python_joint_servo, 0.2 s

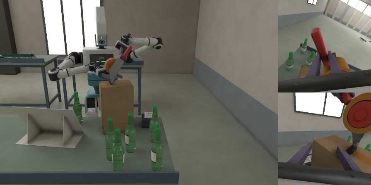R joints 73 27 -85 136 8 -60 71, 411 120 1125, 62 76 -21, 78 -63 2, 88. L joints 136 53 -99 131 63 -73 112, 509 162 1302, 93 -11 -36, 10 -85 51, 25. Torso joints 393. Base. Camera 2037 62 1592, -93 13 -34, 14 99 1
right.servo_j([1.280, 0.472, -1.476, 2.378, 0.138, -1.054, 1.232])
right.gripper.move(0.088)
left.servo_j([2.382, 0.930, -1.723, 2.290, 1.099, -1.282, 1.963])
left.gripper.move(0.025)
torso.move(0.393)
base.move(0.000, 0.000, 0.000)

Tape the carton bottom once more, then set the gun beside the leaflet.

right.servo_j([1.277, 0.470, -1.478, 2.366, 0.163, -1.051, 1.239])
left.servo_j([2.385, 1.050, -1.755, 2.318, 1.125, -1.238, 1.888])
left.gripper.move(0.000)
